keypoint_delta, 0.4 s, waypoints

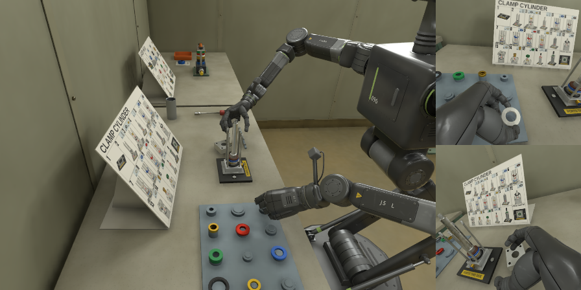R 86 531 976, 7 53 -84, -100 0 -8, 60, tips 15 9 124, 24 84 125, 6 84 125, -10 40 66, -22 39 59. L 155 570 615, -19 74 64, 96 0 28, 22, tips 15 -20 124, 15 -70 125, 7 -43 69, -9 -41 61, -21 -40 55. Base. Camera 614, 1 53 85, 100 -2 0

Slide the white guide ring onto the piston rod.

R500500500t500499500i500499500m500499500r500501499l500500500 L463397583485500495513501504t500495499i500505499m500500501r500500500l500500500 B500500500
